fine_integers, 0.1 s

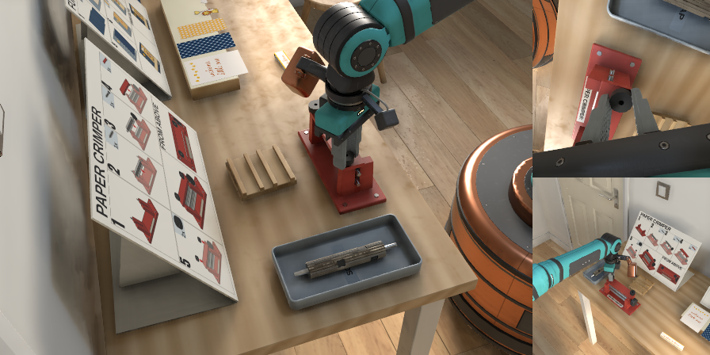R 705 -6 103, 0 0 -100, 91 40 0, 26. Camera 1067 576 765, -24 -65 -72, -91 42 -7
70498,-584,10274,-17129,-26279,5,2648

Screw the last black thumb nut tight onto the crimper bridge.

70454,-556,10267,-24208,-20065,43,1561
